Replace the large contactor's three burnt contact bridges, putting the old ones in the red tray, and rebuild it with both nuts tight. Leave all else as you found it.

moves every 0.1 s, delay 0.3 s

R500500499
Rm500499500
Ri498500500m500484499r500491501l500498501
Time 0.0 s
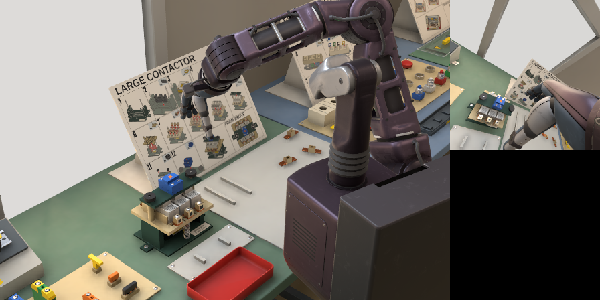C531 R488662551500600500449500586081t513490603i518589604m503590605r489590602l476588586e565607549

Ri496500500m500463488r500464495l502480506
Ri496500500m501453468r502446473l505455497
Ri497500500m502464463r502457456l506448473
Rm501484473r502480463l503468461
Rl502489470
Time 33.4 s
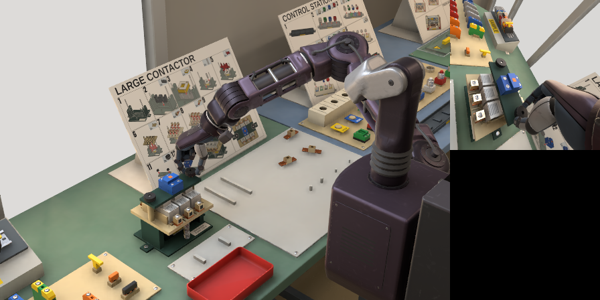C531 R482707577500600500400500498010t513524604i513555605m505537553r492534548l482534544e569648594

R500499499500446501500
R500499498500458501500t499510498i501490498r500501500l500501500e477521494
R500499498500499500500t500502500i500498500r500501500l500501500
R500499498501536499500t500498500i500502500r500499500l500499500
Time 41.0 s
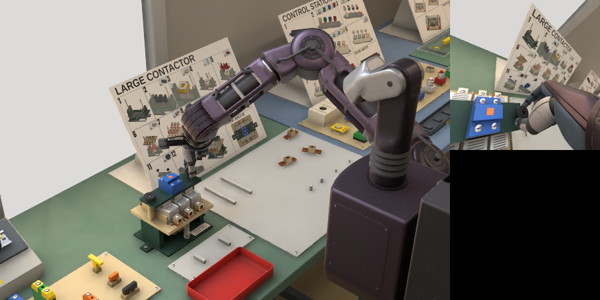C531 R482707577500600500465500594010t512524604i512556605m505536557r492534551l482533547e550635575

R500499499500443500500t500511497i502492498m500501498r500501498l500500498e533516528
R500499499500447501500t500512496i502489497
R499499499500452501500t499512496i502488497r500501498l500501499
R499499498500454501500t500514496i502486496m500501499
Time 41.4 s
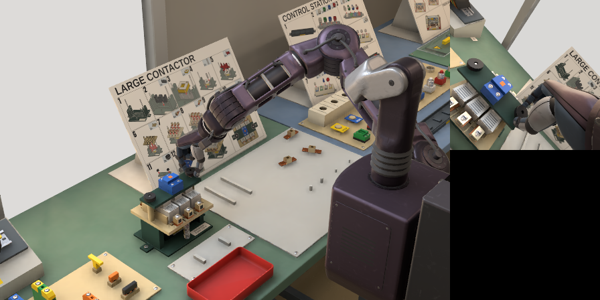C531 R482707577501600500408501540010t514524604i512557605m505537555r492534549l482534544e564640589

R499499498500453500500r500501499l500501499
R499499499500452500500t501516495
R500499499501447500500i502486496
R500499498501446501500t500517495
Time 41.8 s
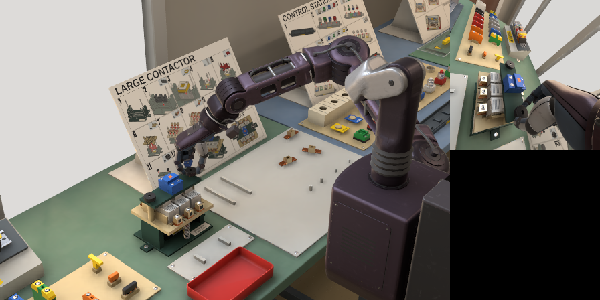C531 R482707578500600500403500477011t513524604i513556605m505538553r492535547l482535543e569652596

R500499497500456501500
R500499497500468500500e474506488
R500500498501475500500e478498488
R500500498501476500500e478493486
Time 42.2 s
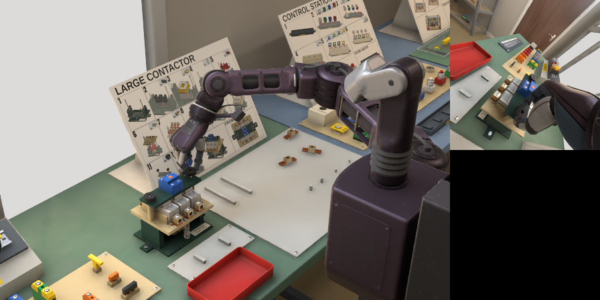C531 R482706578499600500435499424011t513524604i513556605m505538553r492536547l482535543e563664596

R500500497501478499500e478481482
R500498498501486499500e484479485
R500496499501494500500
hold
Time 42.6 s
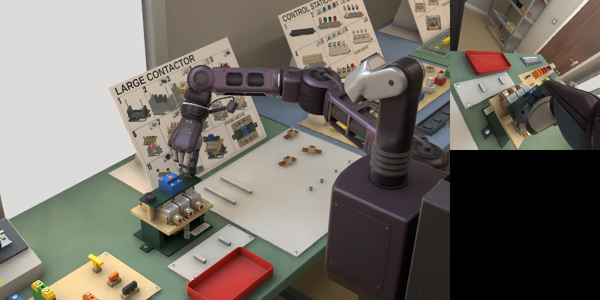C531 R482707577499600499468499405011t512524604i513556605m505538553r492536547l482535543e552663590

R500499499t502514496i502488497
Rt502508498i501493498
Rt502507498i501495498
Rl500500501
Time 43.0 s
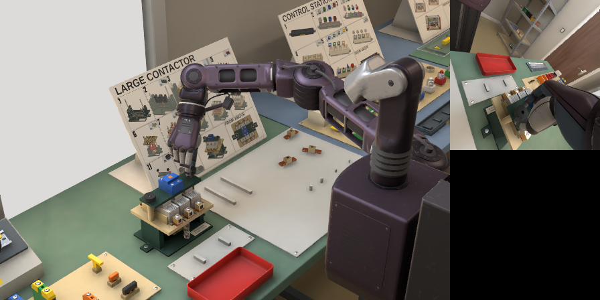C531 R482706578499600499474499404011t512524604i513556605m505538553r492536547l482535543e550660588

Rm500499501
Ri500494499r499500501
R501495498
R501489498e500489497
